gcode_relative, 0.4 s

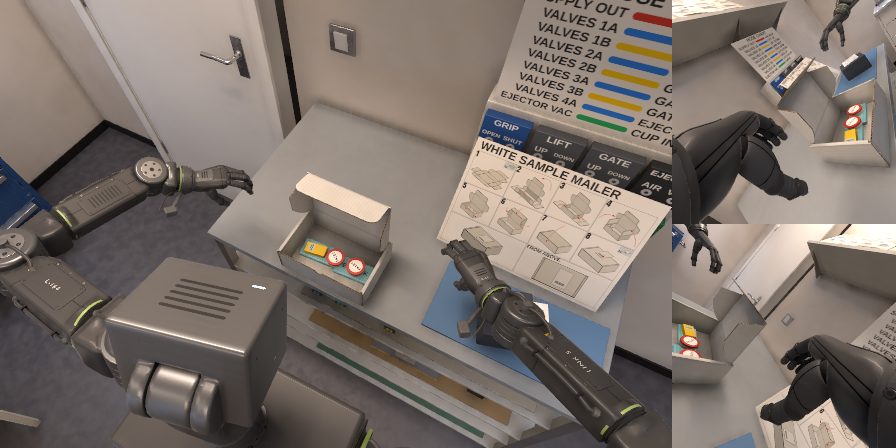R 500 -164 1040, 35 35 -87, 61 61 50, 58, tips 12 4 104, 17 75 106, 4 75 105, -11 75 102, -23 74 92. L 475 364 1025, 28 -32 -91, -60 68 -42, 58, tips 13 -4 105, 18 -75 105, 3 -75 105, -11 -75 102, -23 -76 91. Base. Camera 49 -163 1838, 47 28 -84, 45 -89 -5

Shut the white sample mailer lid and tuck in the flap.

T1 G91 G1 X-0.6 Y1.1 Z0.5 A0.0 B0.0 C0.0 S58.1
T2 G91 G1 X-0.6 Y1.0 Z0.0 A-0.1 B0.0 C0.0 S57.7
M100 (base) -11.1 63.9 -2.4
